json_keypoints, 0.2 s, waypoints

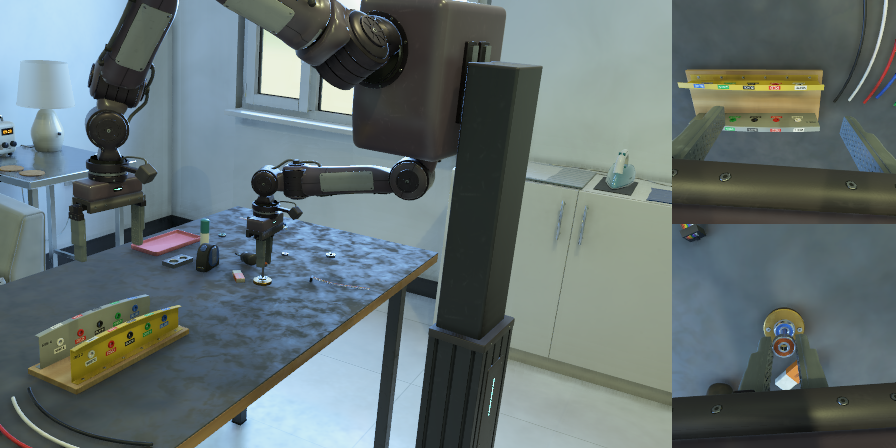R 494 -109 59, 0 0 -100, -18 98 0, 21. L 404 436 254, 0 0 -100, 0 100 0, 110. Base. Camera -527 1183 667, 51 -81 -29, -83 -55 7
{"right": {"points": [494.0, -108.4, 179.1, 497.4, -128.8, 59.1, 490.0, -88.2, 59.1]}, "left": {"points": [404.0, 436.7, 374.1, 403.7, 501.4, 254.0, 403.8, 371.4, 254.3]}, "base": [0.0, 0.0, 0.000]}

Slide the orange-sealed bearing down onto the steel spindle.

{"right": {"points": [494.1, -107.8, 176.4, 495.6, -117.9, 56.4, 491.9, -97.8, 56.4]}, "left": {"points": [404.0, 436.7, 374.1, 403.9, 501.6, 254.0, 403.9, 371.6, 254.1]}, "base": [0.0, 0.1, 0.000]}
